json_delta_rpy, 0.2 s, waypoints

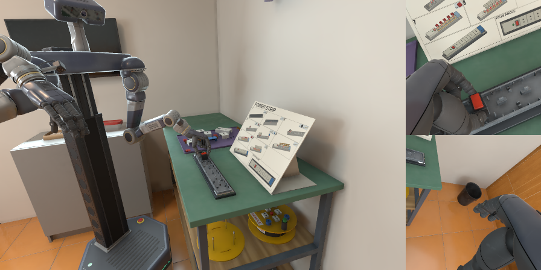R 321 -261 312, 0 0 -100, 98 17 0, 96, tips 15 -12 123, 21 106 124, 4 106 125, -13 107 122, -28 104 102. L 441 238 48, 31 -21 -93, -71 -70 -8, 13, tips 15 -27 124, 15 -66 125, 6 -45 63, -10 -43 56, -22 -42 51. Base. Camera 911 -516 454, -50 80 -33, 86 51 -6

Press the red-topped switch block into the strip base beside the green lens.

{"right": {"position": {"x": 0.3, "y": 0.1, "z": 0.0}, "rotation": {"roll": -0.1, "pitch": 0.0, "yaw": -0.4}, "thumb": {"thumb_x": 0.0, "thumb_y": 0.1, "thumb_z": 0.0}}, "left": {"position": {"x": -0.1, "y": 0.5, "z": 1.8}, "rotation": {"roll": -0.6, "pitch": 0.7, "yaw": 0.1}, "grip": 0.00, "thumb": {"thumb_x": 1.2, "thumb_y": -19.5, "thumb_z": -5.9}, "index": {"index_x": 3.1, "index_y": 18.7, "index_z": -6.1}, "middle": {"middle_x": 0.0, "middle_y": 0.5, "middle_z": 0.3}, "ring": {"ring_x": -0.3, "ring_y": 0.5, "ring_z": 0.5}, "little": {"little_x": 0.7, "little_y": 0.8, "little_z": 0.7}}}
